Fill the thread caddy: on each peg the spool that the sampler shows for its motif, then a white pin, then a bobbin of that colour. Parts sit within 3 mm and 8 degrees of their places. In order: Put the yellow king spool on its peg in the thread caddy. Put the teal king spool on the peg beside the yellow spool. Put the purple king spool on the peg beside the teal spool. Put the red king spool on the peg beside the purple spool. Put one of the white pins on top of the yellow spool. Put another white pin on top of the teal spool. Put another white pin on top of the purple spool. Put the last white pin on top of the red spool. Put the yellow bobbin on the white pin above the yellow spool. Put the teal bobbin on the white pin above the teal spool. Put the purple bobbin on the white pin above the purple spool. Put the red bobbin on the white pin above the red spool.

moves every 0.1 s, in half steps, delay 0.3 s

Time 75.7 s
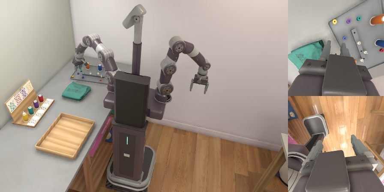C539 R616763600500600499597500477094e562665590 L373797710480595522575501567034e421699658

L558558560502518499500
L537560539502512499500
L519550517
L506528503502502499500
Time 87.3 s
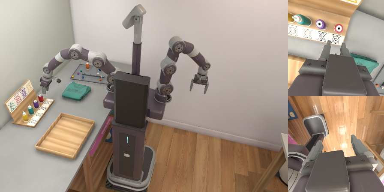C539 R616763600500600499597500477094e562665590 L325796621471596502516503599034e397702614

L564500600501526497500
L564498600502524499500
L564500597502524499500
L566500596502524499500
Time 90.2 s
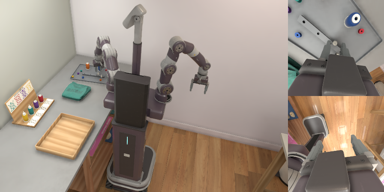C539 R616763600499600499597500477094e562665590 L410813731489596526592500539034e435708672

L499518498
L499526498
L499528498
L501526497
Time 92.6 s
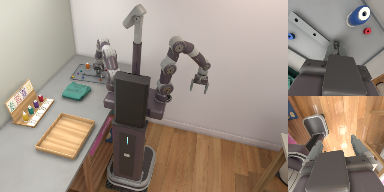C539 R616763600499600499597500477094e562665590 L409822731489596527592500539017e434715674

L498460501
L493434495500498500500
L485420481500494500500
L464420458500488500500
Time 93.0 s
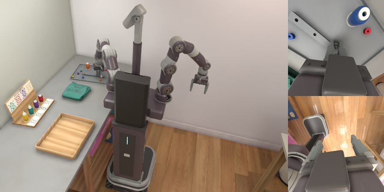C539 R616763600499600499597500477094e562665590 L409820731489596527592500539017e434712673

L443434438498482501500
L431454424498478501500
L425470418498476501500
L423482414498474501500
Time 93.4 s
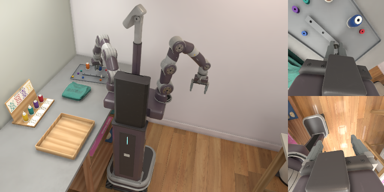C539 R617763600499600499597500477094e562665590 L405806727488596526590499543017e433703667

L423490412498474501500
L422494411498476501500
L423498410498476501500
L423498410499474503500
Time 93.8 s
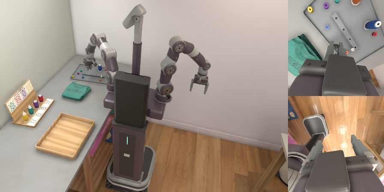C539 R616763600499600499597500477094e562665590 L390799710484596524582500558017e428695657

L424498411499474503500
L426500411498476501500
L428500410496476502500
L427498408496474502500
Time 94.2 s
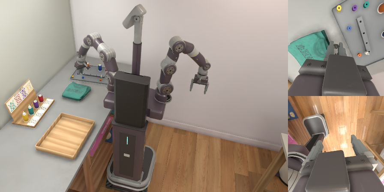C539 R616763600499600499597500477094e562665590 L374799692480596520570500571017e420693648

L427498408498474501500
L430500409498476501500
L431500408498476501500
L431498408499476503500
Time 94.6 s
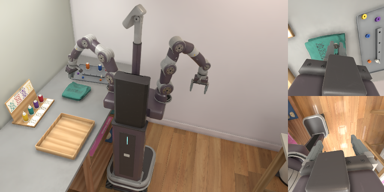C539 R616763600499600499597500477094e562665590 L358798673476596515556501583017e413694639

L430498406499474503500
L431498408498474501500
L433498407498476501500
L433498407498476501500
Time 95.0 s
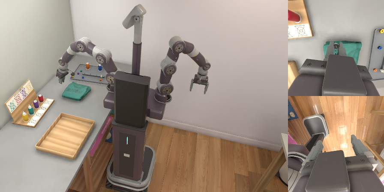C539 R616763600499600499597500477094e562665590 L341799651473596510539501592017e404697628

L432498405499474503500
L434500404499474503500
L435500406501474502500
L436500407501476502500
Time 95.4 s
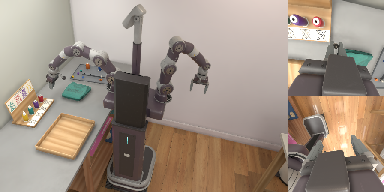C539 R616763600499600499597500477094e562665590 L327798631473596505522501598017e397703619

L439502413501476502500
L452504428501480502500
L466506450499486503500
L484502475
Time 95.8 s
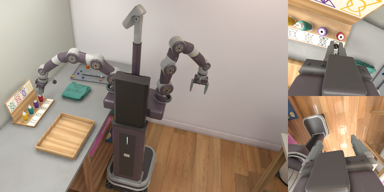C539 R616763600499600499597500477094e562665590 L314799614472596501506500600017e391710612

hold
L502498499500498500500
hold
L501500502500500500500
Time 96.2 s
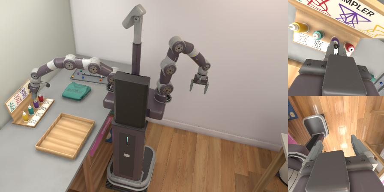C539 R616763600500600500597500477094e562665590 L306800602471596499495500600017e387718607

hold
hold
L503496501
L504494503
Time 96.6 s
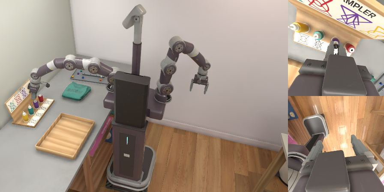C539 R616763600500600499597500477094e562665590 L306800602471596499495500600017e387719606

hold
hold
hold
L504504503
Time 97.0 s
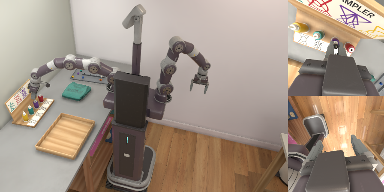C539 R616763600500600499597500477094e562665590 L306800603471596499495500600017e387718607

L506512503
L505514502
L503512501
L503512501
L503512501
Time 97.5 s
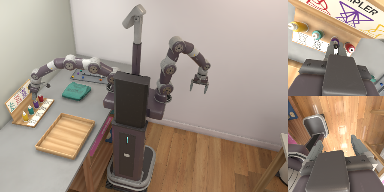C539 R616763600500600499597500477094e562665590 L307802603471596499495500600017e387719607

L503512501
L501510502
L501508502
L503504501
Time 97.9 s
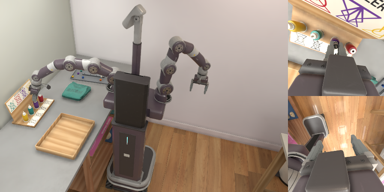C539 R616763600500600499597500477094e562665590 L307805603471596499495500600017e386721607

hold
hold
hold
hold
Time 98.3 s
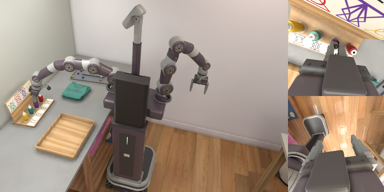C539 R616763600500600499597500477094e562665590 L307807603471596499495500600017e386722607

hold
L503500501
hold
L503502501
hold
hold
L503502501500500500513
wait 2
L501496502
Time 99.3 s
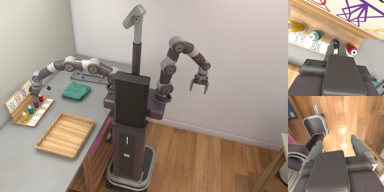C539 R616763600500600499597500477094e562665590 L307807603471596499495500600018e386722607

hold
hold
hold
L503472501
L506448506500502500500
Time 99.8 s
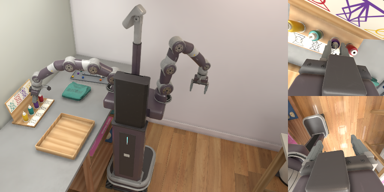C539 R616763600500600499597500477094e562665590 L307807603471596499495500600030e386722607

L525448537499512498500
L544462572497522499500
L555478593497526499500
L558488598496526497504
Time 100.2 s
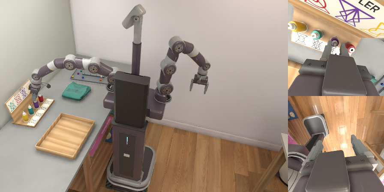C539 R616763600500600500597500477094e562665590 L307801604471596499496500600030e387719607

L560494597498528496500
L562496596499528498500
L563498595499526498500
L563500595499526498500
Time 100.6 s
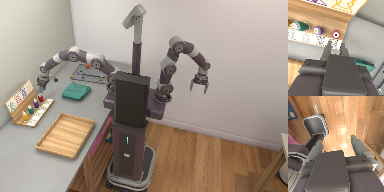C539 R616763600500600499597500477094e562665590 L320797626472596503518502598034e395705618

L565500594501526497500
L567500593501526497500
L569500592500524496500
L570498591501524497500
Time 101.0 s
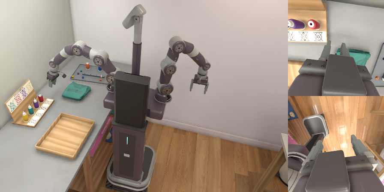C539 R616763600500600499597500477094e562665590 L333797646474596507536503593034e401699627

L573500588501524497500
L575500587501524497500
L577500586501524497500
L577500583501524497500
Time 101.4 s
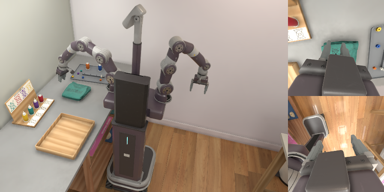C539 R616763600500600499597500477094e562665590 L346797663476597511550503586034e407697634

L581500581501522497500
L583498578501522497500
L587498576501524497500
L588500573501524497500
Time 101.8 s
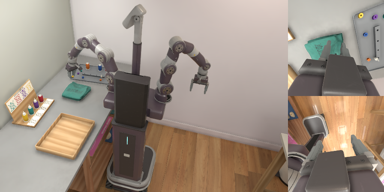C539 R616763600500600499597500477094e562665590 L364797683480597514566502575034e416694644

L590502569501524497500
L592502568501524497500
L595504565501524497500
L597508561500524496500
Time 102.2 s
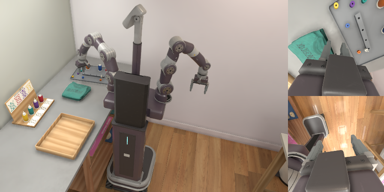C539 R616763600500600499597500477094e562665590 L383797699484597517578502563034e425693652

L597516556500524496500
Re500500500 L595526553499524498500e535512543
L587546546499522498500
L573560538501520497500
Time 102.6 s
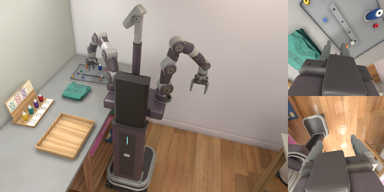C539 R616763600500600499597500477094e562665590 L400798711488597519586501550034e431693657

L548560522501514497500
L524550510
L508528502
hold
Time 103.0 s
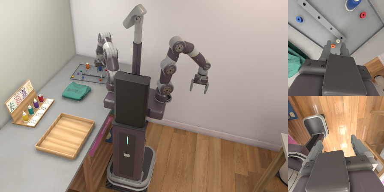C539 R617763600499600499597500477094e562665590 L417808720492598520593500537034e438698666

L501500497
hold
hold
hold
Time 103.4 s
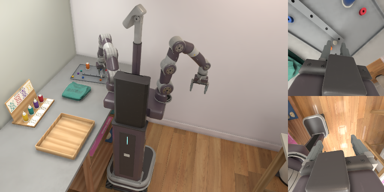C539 R616763600499600499597500477094e562665590 L419814721493598520593500535034e438703669

hold
hold
L498498496
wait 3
L499508498
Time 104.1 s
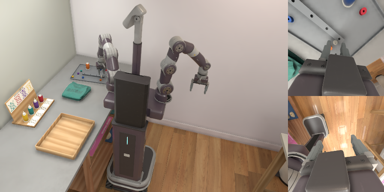C539 R616763600499600499597500477094e562665590 L419814720493598520593500536034e438703669

L499518498
L500526500
L500528500
L500524500
L499520498
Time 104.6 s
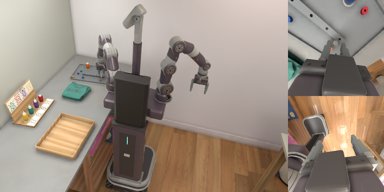C539 R616763600499600499597500477094e562665590 L419817720493598520593500536034e438706671

L499512498
L501506497
hold
hold
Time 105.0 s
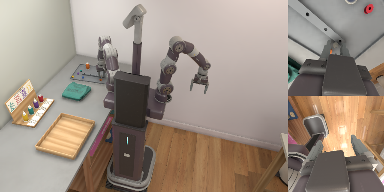C539 R616763600499600499597500477094e562665590 L419822721493598520593500536034e437709672

L500498500
L500498500501500502480
hold
L501498497500500500500
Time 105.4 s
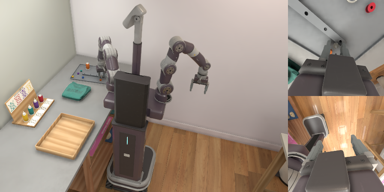C539 R616763600499600499597500477094e562665590 L419823720493598520593500536034e437709672

hold
hold
hold
L500480496500500500504
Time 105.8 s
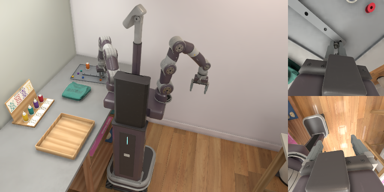C539 R616763600499600499597500477094e562665590 L419823720492598520594500535017e437709672

L498460492
L492438489500498500500
L484422484500494500500
L463424466500488500500
L440436448499482498500
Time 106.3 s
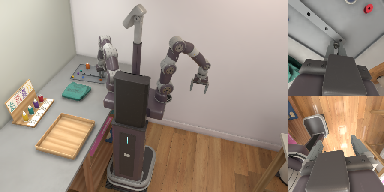C539 R616763600499600499597500477094e562665590 L418817720492598520593500535016e438703669

L425454438497478499500
L419470430498476501500
L418482429498476501500
L417488427498476501500
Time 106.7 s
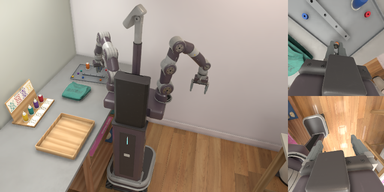C539 R617763600499600499597500477094e562665590 L411804713491597520590500543016e436695662

L416492425499474503500
L416498425499474503500
L418500424496474502500
L418500424496474502500
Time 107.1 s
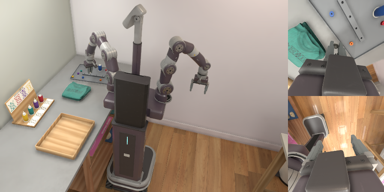C539 R616763600499600499597500477094e562665590 L391799697487598518580500560016e426690650

L417500422498476501500
L417500422498476501500
L417500422498474501500
L417500422499474503500
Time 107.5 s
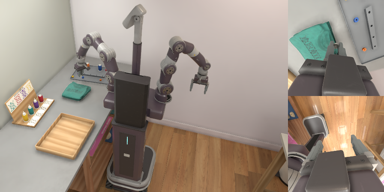C539 R616763600499600499597500477094e562665590 L376799683484598514569501572016e420691645

L417498422499474503500
L419500423498474501500
L419500423498476501500
L418500422498476501500
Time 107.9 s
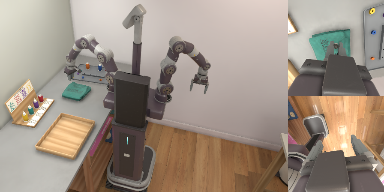C539 R616763600499600499597500477094e562665590 L356799665481598511553501584016e409694635

L418498422499474503500
L421500422499474503500
L421500422501474502500
L421500422501474502500
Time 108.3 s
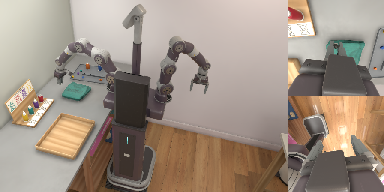C539 R616763600499600499597500477094e562665590 L341799651480598507540501592016e402698630

L421502422501476502500
L424502428500476500500
L441504441500480500500
L459506459499486503500
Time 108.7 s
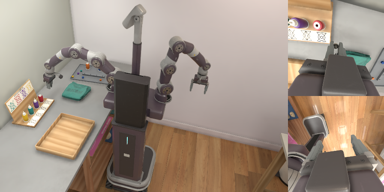C539 R616763600499600499597500477094e562665590 L324799634479598504522500598016e394706622

L479504478
hold
hold
hold
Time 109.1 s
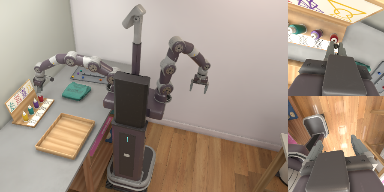C539 R616763600500600500597500477094e562665590 L311800622479598502508500600016e387718616

hold
hold
hold
L504496503
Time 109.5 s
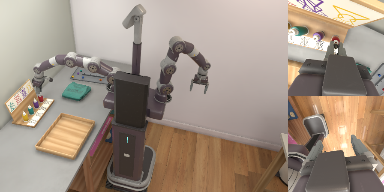C539 R616763600500600499597500477094e562665590 L310800621478598502507500600016e386719616

hold
hold
hold
L503506501
L503512501
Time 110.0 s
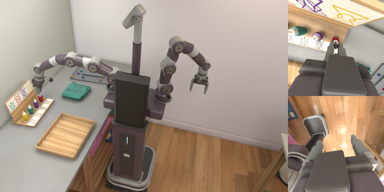C539 R616763600500600499597500477094e562665590 L310800621478598502507500600016e386718616

L503514501
L502510499
L502510499
L503512501
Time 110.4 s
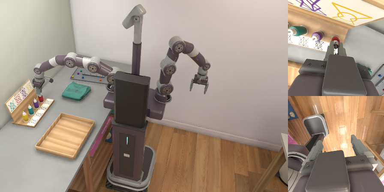C539 R616763600500600499597500477094e562665590 L310802621478598502507500600016e386719616

L503514501
L503512501
L503508501
L503504501
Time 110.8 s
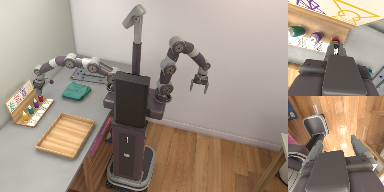C539 R616763600500600499597500477094e562665590 L310805621478598502507500600016e386721616

hold
hold
hold
L501500502500500500514
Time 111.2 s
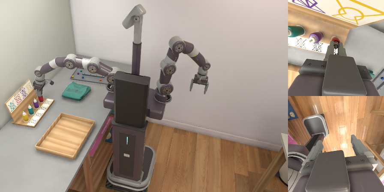C539 R616763600500600499597500477094e562665590 L310807621478598502507500600016e385722616

hold
hold
L502496499
hold
hold
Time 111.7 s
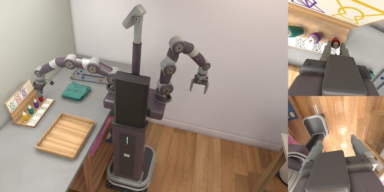C539 R616763600500600499597500477094e562665590 L310807621478598502507500600030e385723616

hold
hold
L501476502
L504452507
L517448536499500503500
